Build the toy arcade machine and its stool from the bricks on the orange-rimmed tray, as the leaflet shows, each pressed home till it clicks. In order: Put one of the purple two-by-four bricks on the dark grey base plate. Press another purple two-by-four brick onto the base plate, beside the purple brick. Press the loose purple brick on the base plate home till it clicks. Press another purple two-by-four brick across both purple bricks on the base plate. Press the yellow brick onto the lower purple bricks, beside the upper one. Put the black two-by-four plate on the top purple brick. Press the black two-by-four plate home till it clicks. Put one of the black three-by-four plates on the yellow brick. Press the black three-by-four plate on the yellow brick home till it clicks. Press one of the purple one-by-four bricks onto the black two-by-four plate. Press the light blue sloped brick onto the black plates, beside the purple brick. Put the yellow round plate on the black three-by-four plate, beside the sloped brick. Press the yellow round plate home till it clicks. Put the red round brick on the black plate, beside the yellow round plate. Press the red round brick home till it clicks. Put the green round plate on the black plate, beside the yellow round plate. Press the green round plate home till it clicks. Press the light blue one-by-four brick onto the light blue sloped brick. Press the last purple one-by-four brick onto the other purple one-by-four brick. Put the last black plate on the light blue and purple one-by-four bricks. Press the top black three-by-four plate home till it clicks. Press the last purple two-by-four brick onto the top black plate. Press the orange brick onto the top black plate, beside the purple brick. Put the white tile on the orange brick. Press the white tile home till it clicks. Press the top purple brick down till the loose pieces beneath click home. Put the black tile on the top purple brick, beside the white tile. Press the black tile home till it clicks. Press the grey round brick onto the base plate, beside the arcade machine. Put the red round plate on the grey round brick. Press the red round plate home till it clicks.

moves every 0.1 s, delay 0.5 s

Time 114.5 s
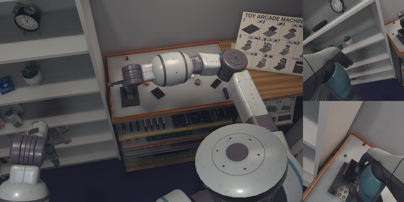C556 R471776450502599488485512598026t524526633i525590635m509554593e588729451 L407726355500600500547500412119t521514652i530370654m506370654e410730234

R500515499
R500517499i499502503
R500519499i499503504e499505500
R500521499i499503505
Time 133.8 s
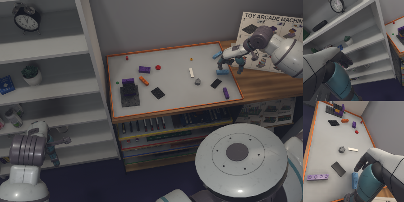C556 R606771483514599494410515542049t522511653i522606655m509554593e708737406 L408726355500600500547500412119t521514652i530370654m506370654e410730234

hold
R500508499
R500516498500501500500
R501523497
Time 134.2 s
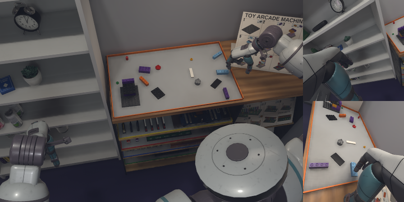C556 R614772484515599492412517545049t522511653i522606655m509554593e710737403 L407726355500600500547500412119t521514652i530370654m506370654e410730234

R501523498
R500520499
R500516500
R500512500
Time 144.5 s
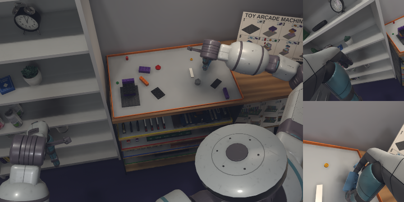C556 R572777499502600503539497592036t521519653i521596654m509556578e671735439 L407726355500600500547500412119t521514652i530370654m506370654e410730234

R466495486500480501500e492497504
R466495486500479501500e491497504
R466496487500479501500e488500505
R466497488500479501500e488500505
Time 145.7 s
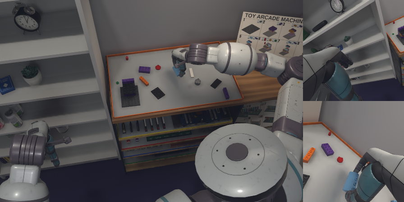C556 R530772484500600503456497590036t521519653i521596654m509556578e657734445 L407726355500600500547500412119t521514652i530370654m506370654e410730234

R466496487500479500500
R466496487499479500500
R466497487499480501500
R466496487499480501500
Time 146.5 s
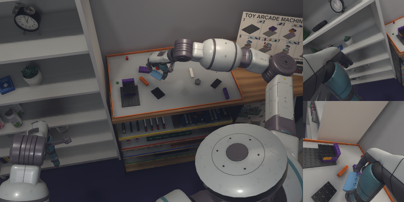C556 R503769473499600502414498551036t521519653i521596654m509556578e640734451 L407726355500600500547500412119t521514652i530370654m506370654e410730234

R467495488500480500500
R468497487499481500500
R472497489499483501500
R476497490500486501500t504534492
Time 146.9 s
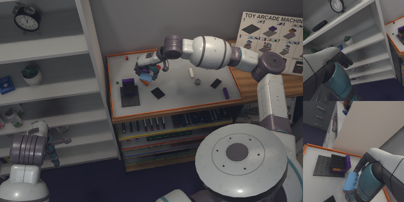C556 R489767468498600501403498525036t521519653i521596654m509556578e628735453 L408726355500600500547500412119t521514652i530370654m506370654e410730234

R482497493500489501500e480500499
R487498494500492500500
R492499497500496500500
R496500499500498500500
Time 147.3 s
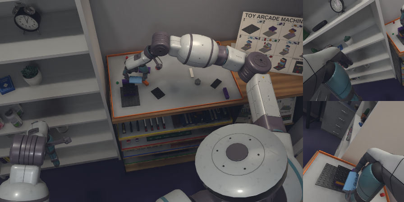C556 R476766463498600500400498499036t521519653i521596654m509556578e613737454 L407726355500600500547500412119t521514652i530370654m506370654e410730234

R500500501
hold
hold
R499506502500499500500
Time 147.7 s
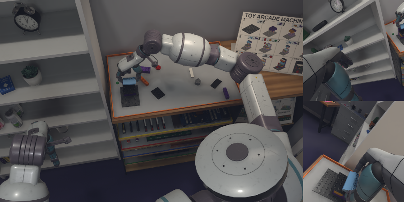C556 R470765461497600500401497486036t522519653i521596654m509556578e606736454 L407726355500600500547500412119t521514652i530370654m506370654e410730234

R498511503500497500500
R498515504
R498512503
R500511501
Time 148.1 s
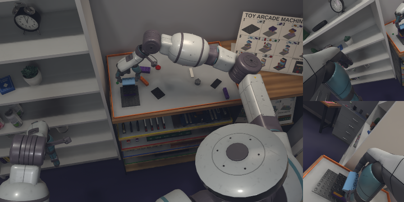C556 R470765461497600500401497486036t522519653i521596654m509556578e606737454 L408726355500600500547500412119t521514652i530370654m506370654e410730234

R500509500
R501507500
R500505501
R500504501
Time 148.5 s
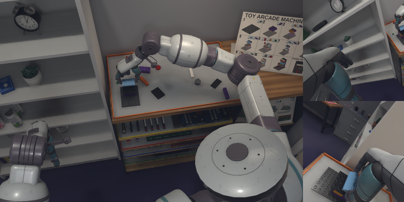C556 R469770463497600500401497483036t522519653i521596654m509556578e605740454 L407726355500600500547500412119t521514652i530370654m506370654e410730234

R499503501
R499502501
R498504501t501534492
R499507501
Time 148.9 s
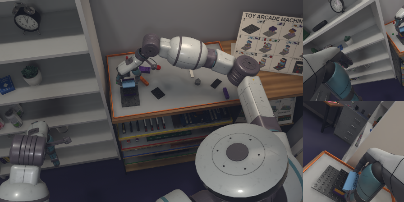C556 R469773463497600500401497483036t522519653i521596654m509556578e606742454 L407726355500600500547500412119t521514652i530370654m506370654e410730234

R499509500
R499512500
R499515500
R499518501e502506500
R499519501e502506500
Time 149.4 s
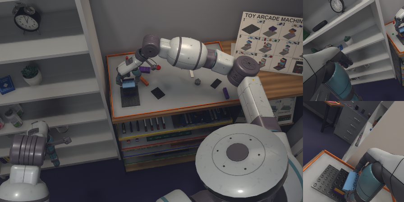C556 R469773463497600500401497483036t522519653i521596654m509556578e605742454 L408726355500600500547500412119t521514652i530370654m506370654e410730234

R499518501e501505500
R499517501
R499510501
R499503501
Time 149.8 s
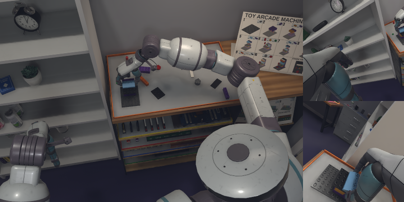C556 R469774463497600500401497484036t521519653i521596654m509556578e606743454 L408725355500600500547500412119t521514652i530370654m506370654e410730234

R499502501
R500502501500499500500
hold
hold
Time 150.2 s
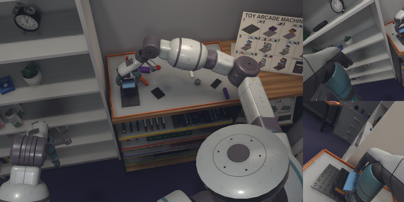C556 R469775463497600501401497484036t521519653i521596654m509556578e605742454 L408725354500600500547500412119t521514652i530370654m506370654e410730234

hold
Rt501531495i504472495
Rt500516499i502486500m500500502
Rt500496503i501509503m500499507
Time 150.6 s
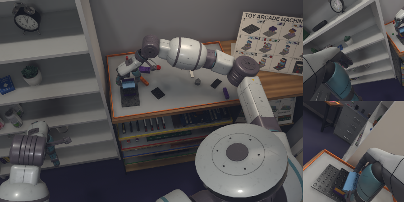C556 R469774463497600500401497483037t522519653i521596654m509556578e605742454 L408726355500600500547500412119t521514652i530370654m506370654e410730234

Rt500479501i500528499m500501509
Rt499474499i500528498m500499511
R499501500t500478498m500499508
Rt500486498i500509498m500499505
Rt500492498i500505498
hold
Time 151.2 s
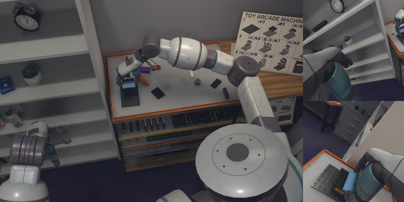C556 R469775463497600500402497483047t522513655i522606657m509555584e605742454 L408725355500600500547500412119t521514652i530370654m506370654e410730234

hold
R500491500t500504501i500499501
R502482501500501500500
R510475507500504500500
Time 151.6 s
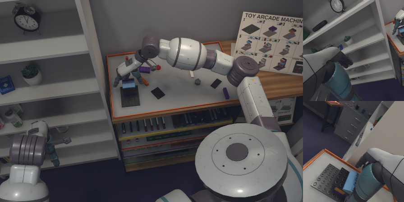C556 R469775463497600500402497483082t521489653i521628653m509554592e605742454 L407726355500600500547500412119t521514652i530370654m506370654e410730234

R522477515500507500500t500503500i500498500e520486502
R536483524500511501500t500506500i500494500e535488502
R544492530499514501500t500508500i500491500e546494500
R548500533499516501500t500510500i500490500e549499498
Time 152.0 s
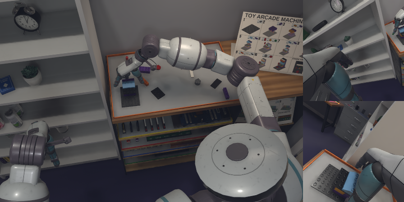C556 R469771463497600500401497483079t521490653i521624654m509554593e605741454 L407726355500600500547500412119t521514652i530370654m506370654e410730234

R548505532500516501500t500511500i500490500e549501496
R548507532500516500500t500511500i500490500e546502495
R548506532500516500500t500510499i500489495e545501493
R548506532500516500500t501510492i501489489e542502492
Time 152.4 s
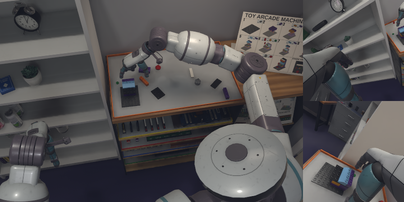C556 R481764471497600501400497497069t521497653i521618654m509554593e618737454 L407726355500600500547500412119t521514652i530370654m506370654e410730234

R548506532500516501500t502511485i502490484e540501491
R548507532500516500500t502510483i503491486e538502490
R548507532500516500500i502491491e537500489
R547507532501516500500t501506494i502491497e535501488
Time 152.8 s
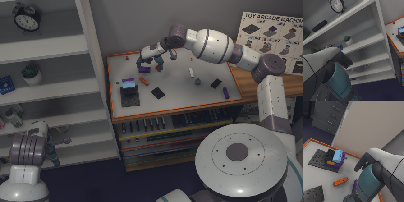C556 R501767484496600501402496520049t521510653i522604653m509554593e637737452 L407726355500600500547500412119t521514652i530370654m506370654e410730234

R548507532501516500500t500507497i501490499e532501488
R547506532501516501500t500510498i501490500e532501487
R547506532501516501500i501495500e528501488
R545506530501515500500t500506500i500495500e524502489
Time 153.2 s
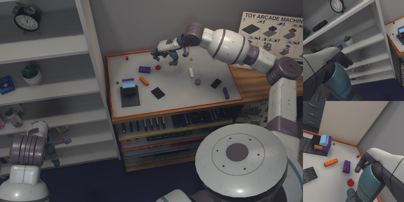C556 R520769496495600502409495541029t524523636i525591636m509554593e653738447 L408726355500600500547500412119t521514652i530370654m506370654e410730234

R542505528500514500500t500507500e522501489
R536505524500512500500t500497499i500497499e517500491
R529504520501509500500t501504498i502492497m500500497
R520503514501507500500t500499500i500500501m500500501
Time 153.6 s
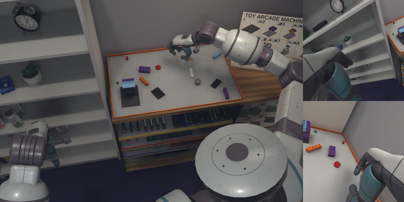C556 R540772509494600504420493560014t524532633i526579635m509554593e665739442 L408726355500600500547500412119t521514652i530370654m506370654e410730234

R514503509501505500500t500502501i499502501m500500501
R507501504t500502501i499504502
Rt500502499i500498499m500500499
R500500500500500499500t501508497i502491496m500500496
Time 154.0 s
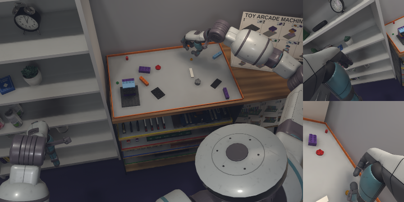C556 R555773519494600505432493573009t524535632i527575634m509554592e673739438 L408725355500600500547500412119t521514652i530370654m506370654e410730234

Rt500502500i500501500m500500501
Rm500500502
R499504499
R498511498
